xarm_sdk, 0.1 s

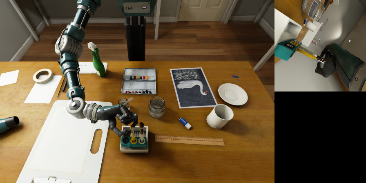R 694 1 181, 76 64 -6, -64 77 6, 10, tips 17 29 106, 18 65 108, 7 43 72, -10 41 62, -22 40 56. Base. Camera 893 38 685, -60 -3 -80, -1 100 -3
arm.set_servo_cartesian([694.1, 0.6, 180.8, 134.8, 85.5, 174.7])
arm.set_gripper_position(91)
arm.move_thumb(17.5, 28.9, 106.2)
arm.move_index(17.9, 65.0, 108.0)
arm.move_middle(6.5, 43.3, 71.5)
arm.move_ring(-9.9, 40.8, 61.7)
arm.move_little(-21.8, 40.0, 56.4)
base.move(0.0, 0.0, 0.0)

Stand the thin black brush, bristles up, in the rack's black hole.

arm.set_servo_cartesian([684.9, -7.0, 182.2, 134.2, 85.5, 174.2])
arm.move_thumb(17.5, 28.3, 105.8)
arm.move_index(18.1, 65.0, 107.8)
arm.move_middle(6.5, 43.4, 73.2)
arm.move_ring(-10.0, 40.4, 62.5)
arm.move_little(-21.5, 39.9, 58.0)
base.move(0.0, 0.2, 0.0)
